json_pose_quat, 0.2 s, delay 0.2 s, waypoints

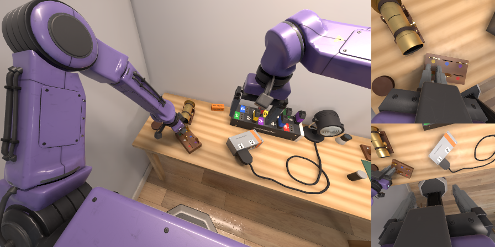R 444 -74 325, 0 0 -100, 0 -100 0, 94. L 496 165 67, 33 -24 -91, -60 -80 0, 14. Camera 120 23 651, 57 19 -80, 31 -95 0
{"right": {"position": [0.444, -0.074, 0.325], "rotation": [0.000, -1.000, -0.001, 0.000], "gripper": 0.094}, "left": {"position": [0.496, 0.165, 0.067], "rotation": [0.065, 0.928, -0.309, 0.199], "gripper": 0.014}}

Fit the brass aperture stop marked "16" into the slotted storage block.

{"left": {"position": [0.496, 0.165, 0.066], "rotation": [0.064, 0.929, -0.305, 0.199], "gripper": 0.028}}
